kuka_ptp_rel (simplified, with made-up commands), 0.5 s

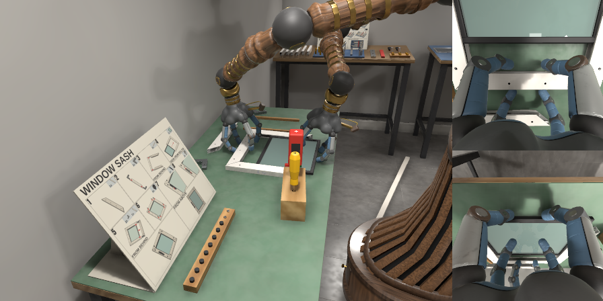R joints -12 69 -109 95 48 -79 61, 437 276 30, 30 6 -95, 51 83 21, 83, tips 0 -51 179, 52 1 179, 0 52 179, -52 0 179. L joints 41 81 -119 72 99 -70 -4, 699 331 29, -22 -4 -97, -82 55 16, 84, tips 0 51 179, 52 0 179, 0 -52 179, -52 0 179. Torso joints 467. Base. Camera 84 1424 653, 48 -74 -46, -85 -52 -6

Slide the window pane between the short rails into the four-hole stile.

R: PTP_REL {A1 0.32, A2 0.48, A3 1.42, A4 -5.13, A5 1.57, A6 2.55, A7 -5.29}
R: GRIP(82.8)
R: SET_thumb({thumb_x 0.0, thumb_y 0.0, thumb_z -1.2})
R: SET_index({index_x 0.5, index_y -1.4, index_z 0.0})
L: PTP_REL {A1 0.02, A2 -0.02, A3 -0.03, A4 0.06, A5 -0.05, A6 0.06, A7 0.05}
L: GRIP(83.4)
L: SET_ring({ring_x 0.2, ring_y 1.2, ring_z -0.9})
